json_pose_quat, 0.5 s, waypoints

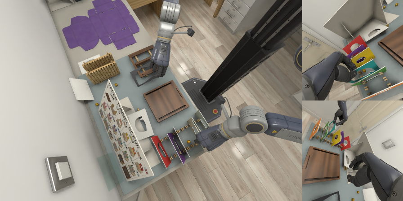R 453 -85 233, 25 1 -97, 50 86 14, 22, tips 15 28 124, 23 65 125, 6 65 125, -10 40 66, -21 40 59. L 425 262 167, -7 0 -100, -100 0 7, 0, tips 16 -40 124, 23 -51 125, 7 -52 124, -10 -43 56, -22 -42 51. Base. Camera 640 211 813, -14 -30 -94, -89 46 -1
{"right": {"position": [0.453, -0.085, 0.233], "rotation": [0.118, 0.267, 0.956, 0.038], "gripper": 0.022, "thumb": [0.015, 0.028, 0.124], "index": [0.023, 0.065, 0.125], "middle": [0.006, 0.065, 0.125], "ring": [-0.010, 0.040, 0.066], "little": [-0.021, 0.040, 0.059]}, "left": {"position": [0.425, 0.262, 0.167], "rotation": [0.026, 0.708, -0.705, -0.026], "gripper": 0.000, "thumb": [0.016, -0.040, 0.124], "index": [0.023, -0.051, 0.125], "middle": [0.007, -0.052, 0.124], "ring": [-0.010, -0.043, 0.056], "little": [-0.022, -0.042, 0.051]}, "base": [0.000, 0.000, 0.000]}

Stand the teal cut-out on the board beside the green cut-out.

{"right": {"index": [0.023, 0.066, 0.125], "ring": [-0.010, 0.041, 0.066], "little": [-0.022, 0.040, 0.058]}, "left": {"position": [0.425, 0.262, 0.121], "rotation": [0.024, 0.725, -0.688, -0.027], "thumb": [0.019, -0.064, 0.113], "index": [0.020, -0.038, 0.120], "middle": [0.006, -0.043, 0.119], "ring": [-0.010, -0.044, 0.055], "little": [-0.021, -0.041, 0.052]}}
